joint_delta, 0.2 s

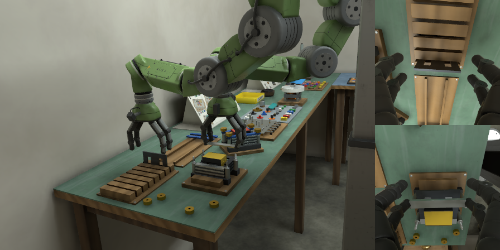R joints -38 -39 57 82 135 125 -7, 313 -22 105, 1 -1 -100, -100 -1 -1, 91, tips 18 -54 146, 18 53 146, -18 54 147, -18 -54 147. L joints -13 4 40 54 42 -122 -122, 526 91 101, -2 0 -100, 100 4 -2, 106, tips 18 61 147, 18 -61 147, -18 -61 147, -18 61 147. Torso joints 829. Base. Camera -119 898 464, 50 -82 -28, -86 -50 -7

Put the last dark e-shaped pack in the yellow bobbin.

R500495507492512488508501t500500500i500500500m500489500r500511500 L498498492508489515469499t500500500i500500500m500500500r500500500 T503 B500500500
